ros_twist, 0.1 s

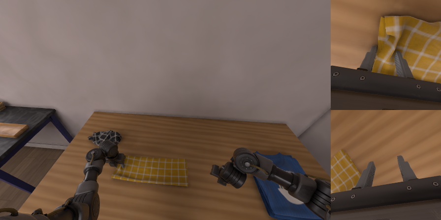R 452 -238 931, 38 -5 -93, -31 -95 -8, 51. L 484 359 814, 0 -5 -100, 3 -100 5, 41. Base. Head 7 41. Camera 134 10 1648, 75 9 -66, 12 -99 0

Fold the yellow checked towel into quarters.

right_twist: {linear: {x: 0.000, y: 0.000, z: 0.000}, angular: {x: 0.00, y: 0.00, z: 0.00}}
right_gripper: {position: 0.051}
left_twist: {linear: {x: 0.008, y: -0.025, z: -0.001}, angular: {x: 0.00, y: 0.00, z: 0.00}}
left_gripper: {position: 0.033}
cmd_vel: {linear: {x: 0.000, y: 0.000}, angular: {z: 0.00}}
head: {pan: 0.00, tilt: 0.00}
